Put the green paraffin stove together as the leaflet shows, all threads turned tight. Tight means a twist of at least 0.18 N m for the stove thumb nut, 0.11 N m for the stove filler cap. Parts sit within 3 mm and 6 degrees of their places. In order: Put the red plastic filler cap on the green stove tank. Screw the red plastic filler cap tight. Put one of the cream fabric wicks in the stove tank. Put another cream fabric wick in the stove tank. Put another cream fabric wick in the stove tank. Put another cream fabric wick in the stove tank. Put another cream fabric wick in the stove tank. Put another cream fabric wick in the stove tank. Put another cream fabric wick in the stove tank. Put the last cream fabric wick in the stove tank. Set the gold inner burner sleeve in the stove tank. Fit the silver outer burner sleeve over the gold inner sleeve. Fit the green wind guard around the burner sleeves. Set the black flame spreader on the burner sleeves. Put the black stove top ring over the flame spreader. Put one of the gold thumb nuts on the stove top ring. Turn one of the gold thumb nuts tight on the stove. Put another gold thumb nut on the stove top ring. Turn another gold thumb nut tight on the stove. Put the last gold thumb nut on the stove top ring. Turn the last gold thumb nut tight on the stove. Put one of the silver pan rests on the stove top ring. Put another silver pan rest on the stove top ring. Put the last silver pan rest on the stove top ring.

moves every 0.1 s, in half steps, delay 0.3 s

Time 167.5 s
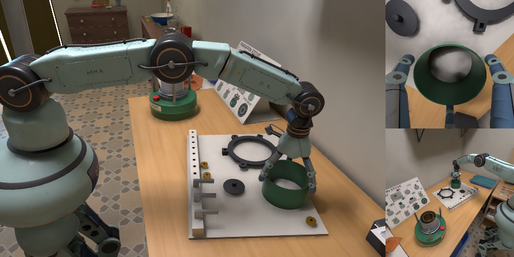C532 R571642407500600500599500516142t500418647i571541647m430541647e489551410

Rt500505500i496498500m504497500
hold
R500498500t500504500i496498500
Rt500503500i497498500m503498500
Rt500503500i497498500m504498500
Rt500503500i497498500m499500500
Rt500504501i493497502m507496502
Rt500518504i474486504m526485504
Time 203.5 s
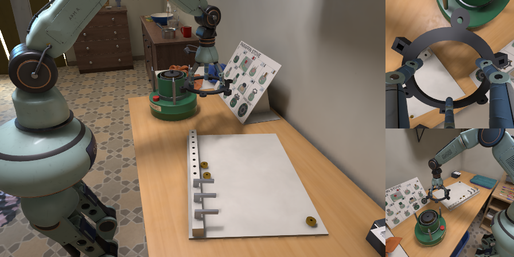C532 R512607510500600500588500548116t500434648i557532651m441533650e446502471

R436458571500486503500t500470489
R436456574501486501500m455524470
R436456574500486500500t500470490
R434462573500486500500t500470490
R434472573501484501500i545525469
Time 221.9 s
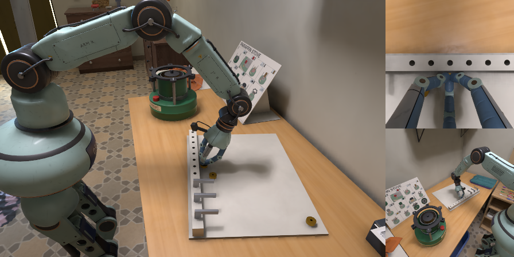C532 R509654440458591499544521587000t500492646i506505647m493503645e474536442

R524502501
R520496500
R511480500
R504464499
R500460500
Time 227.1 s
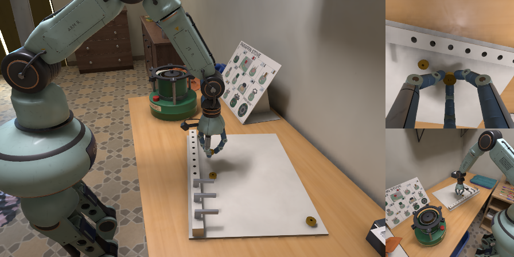C532 R513641447501600500523500597020t500482646i516509646m484509645e459508446

R482458601501444501500
R484456602501442501500
R484456602500442500500t500513494
R482456603500442500500
R482458601501444501500
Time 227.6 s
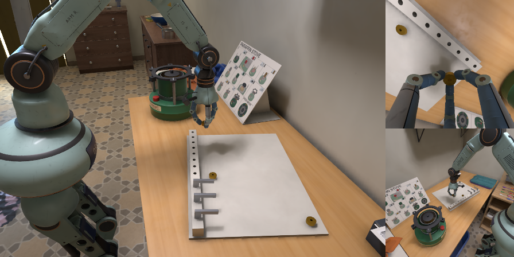C532 R509629474500600500471500596020t500482646i516509646m484509646e451502460

R481458602501442501500
R482458601501444501500
R484458599501444501500
R484458602501442501500
R484458602501442499500
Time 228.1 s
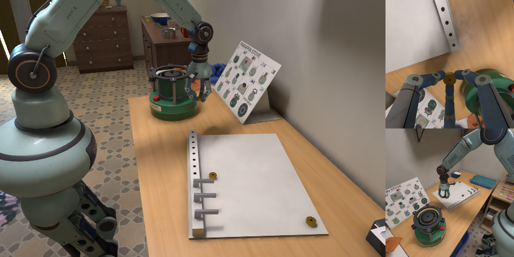C532 R505617502500600499425501566021t500482646i516509646m484509646e444500471

R482456601501444499500
R482456601500444500500i484491491m515491492
R482458601501444501500
R484458599501444501500
R482456601500442500500
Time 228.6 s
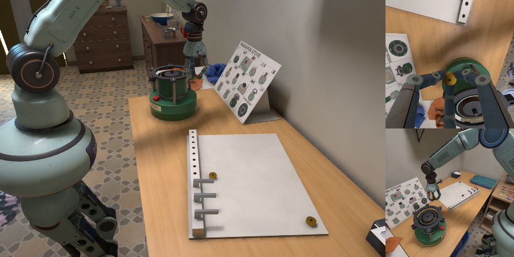C532 R501605530500600500401500517021t500482646i516509646m484509646e440504483

R484462599501444499500
R484480596503446500500
R488502581501454501500
R493524552500472500500
R497536520501490499500
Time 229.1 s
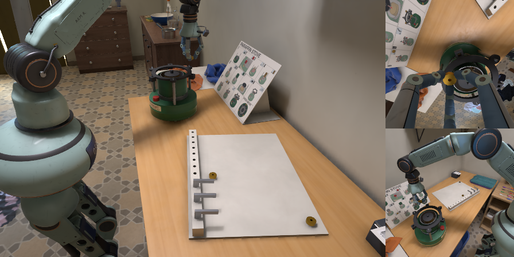C532 R497594558500600500407500464021t500482646i516509646m484509646e439515496

R500524503
R501508499500500500500
R500500500500500500500
hold
hold
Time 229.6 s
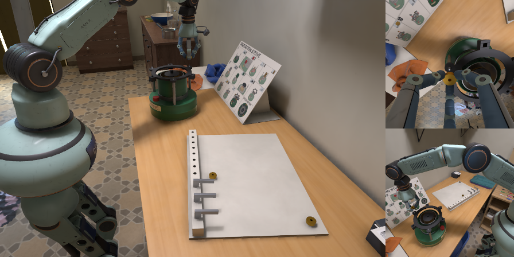C532 R496600567500600500415500448021t500482646i516509646m484509646e440522502

R501514499
R503526500
R503530500
R503526500
R501524499
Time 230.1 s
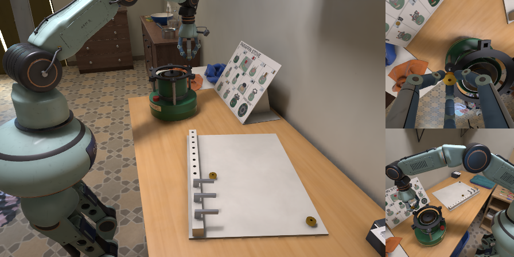C532 R496602567500600500415500448021t500482646i516509646m484509646e441523502

R500520500
R500512500
hold
hold
hold
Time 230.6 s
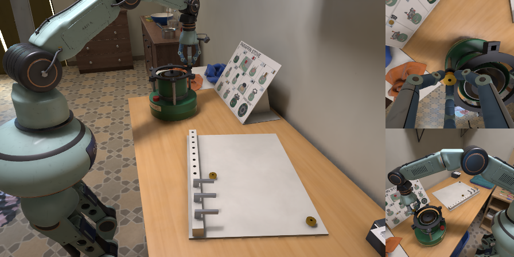C532 R496608567500600500415500448021t500482646i516509646m484509646e441524502

R500498500
R499496499500508500500
R499498499500544500500
R499498499500586500500
R499498499500604500500t500512494i485492492
R499498499500608500500
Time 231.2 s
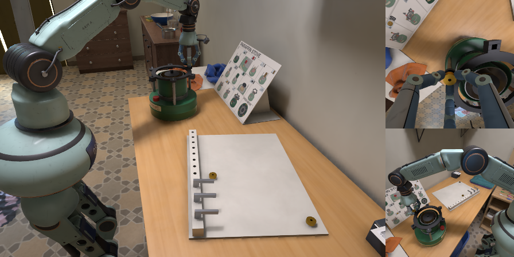C532 R496608567500600500408500460021t500482646i516509646m484509646e441524502

R499498499501610501500m514491492
R499498499501610501500m515491492
R500498497500608500500
R499498499500610500500t500513494i484492491m515490491
R499498499500608500500
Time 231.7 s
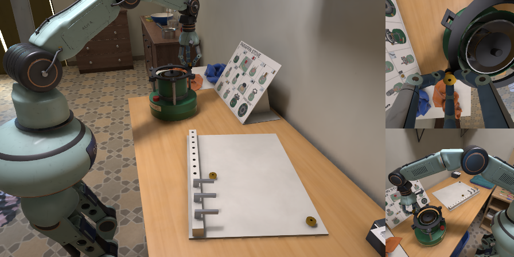C532 R496608567500600501417500556021t500482646i516509646m484509646e441524502

R499498499501610501500
R499498499501608501500
R500498500500606500500
R500498500500610500500
R499498499501608501500
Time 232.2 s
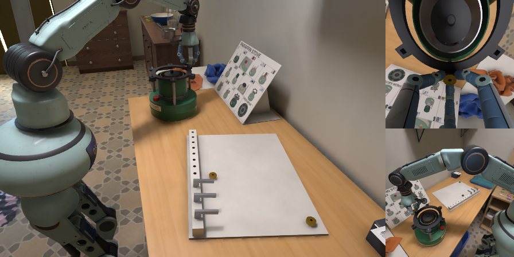C532 R496608567500600501505499600021t500482646i516510646m484510646e441523502

R499498499501610501500
R500498500500608500500
R500498500500608500500
R500498500500608500500
R500498500501608501500
